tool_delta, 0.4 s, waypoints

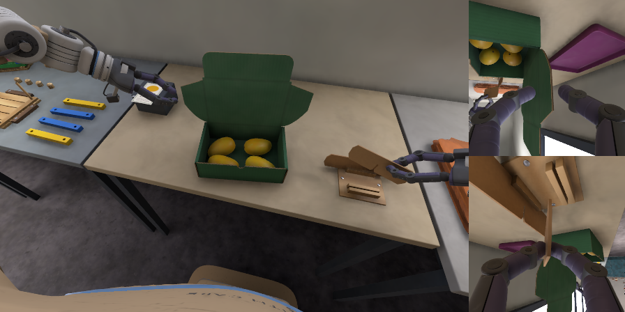R 381 405 277, -57 67 47, -64 0 -77, 0, tips 0 -7 145, 0 6 146. L -171 342 469, 76 61 21, -26 0 96, 26, tips 0 21 146, 0 -21 147. Base. Head 13 52. Camera 525, 0 80 61, 100 0 0

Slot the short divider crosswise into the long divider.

R493493508535499532500t500519490i500471482 L500500500500500500501t500500500i500500500 B500500500
